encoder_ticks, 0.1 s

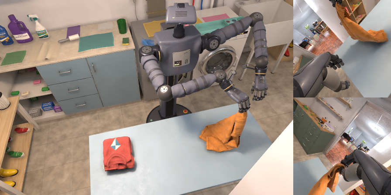R joints 83 0 -77 89 29 -73 64, 580 186 328, 36 17 -92, 82 40 40, 0, tips 16 48 121, 20 62 126, 3 57 124, -12 54 122, -28 57 109. L joints 16 109 -38 121 99 -21 -3, 430 402 202, 8 -4 -100, -92 37 -9, 51, tips 15 -14 125, 21 -80 125, 4 -80 125, -13 -81 122, -28 -82 110. Torso joints 731. Base. Camera 1121 -456 1237, -65 13 -75, 26 96 -6
2996,2049,1174,3065,2383,1217,2772,0,16,48,121,20,62,126,3,57,124,-12,54,122,-28,57,109,2234,3289,1610,3426,3171,1810,2009,51,15,-14,125,21,-80,125,4,-80,125,-13,-81,122,-28,-82,110,731,0,0,2048

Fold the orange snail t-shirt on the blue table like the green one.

3023,2041,1199,3066,2381,1207,2769,0,19,66,112,20,44,118,4,52,122,-12,55,122,-28,57,109,2234,3289,1610,3426,3171,1810,2008,51,15,-14,124,21,-80,125,4,-80,125,-13,-81,122,-27,-83,110,731,0,0,2048
